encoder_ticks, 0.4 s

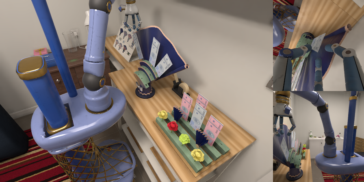R joints -37 18 5 68 -8 93 42, 453 282 414, 7 -7 -100, 100 -1 7, 39, tips 0 -28 146, 24 14 146, -24 14 146. Torso joints 593. Base. Camera -6 -645 754, 34 68 -65, 89 -46 -2
1627,2255,2108,2821,1957,3106,2529,39,0,-28,146,24,14,146,-24,14,146,593,0,0,2048

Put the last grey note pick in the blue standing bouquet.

1701,2100,2092,3005,1996,3056,2448,39,0,-28,146,24,13,146,-24,14,146,593,0,0,2048
